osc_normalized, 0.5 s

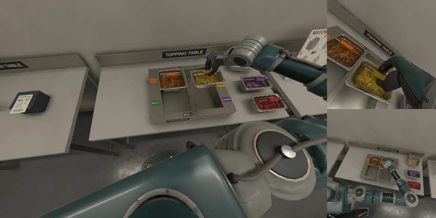R 412 -403 197, 3 0 -100, 97 -25 3, 12, tips 15 32 124, 25 59 126, 6 59 125, -10 43 55, -22 42 51. Base. Camera 109 -30 618, 41 -16 -90, -37 -93 0

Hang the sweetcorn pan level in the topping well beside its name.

[0.003, -0.002, -0.020, 0.000, 0.000, 0.000, 1.00, 0.000, 0.000, 0.000, 0.000, 0.000, 0.000, 0.000, 0.000, 0.000, 0.000, 0.000, 0.000, 0.000, 0.000, 0.000, 0.000, 0.000, 0.000]
